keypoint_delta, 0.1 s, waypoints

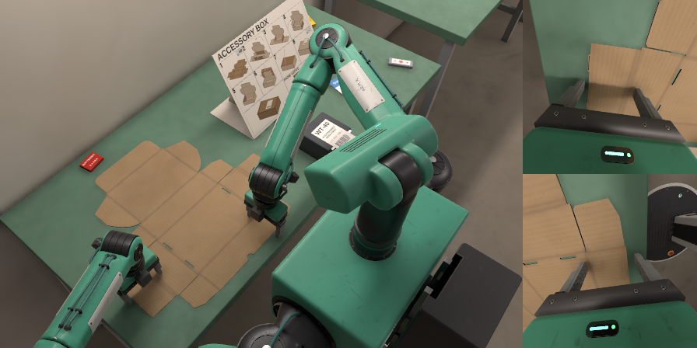R 4 1147 687, -3 100 3, 77 4 -64, 90. L -307 1146 504, 2 100 3, 64 -4 76, 93. Base. Camera 2017, 0 80 60, 100 0 0

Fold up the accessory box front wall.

R494504504 L503505505 B500500500
